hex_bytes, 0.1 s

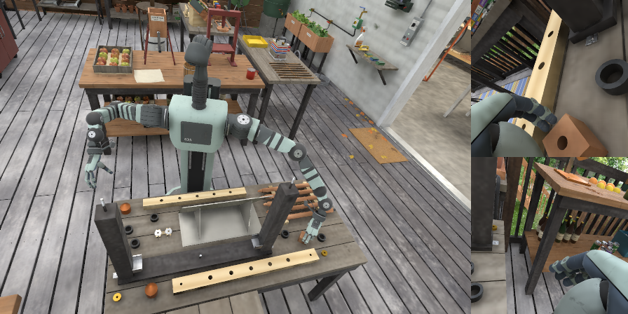R -472 947 770, 45 87 -21, -41 0 -91, 81, tips 13 -10 103, 18 89 104, 3 90 105, -11 90 102. L 536 1129 670, 1 100 1, 45 -1 89, 53, tips 13 -6 105, 20 -70 105, 5 -72 105, -8 -34 55. Base. Camera 1814, 10 68 73, 99 -15 0

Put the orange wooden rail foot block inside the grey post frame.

8008008008008008000008008008008008008008008008008008008007FF80083C80080080083480080C80080080F800800800800800800800800800800
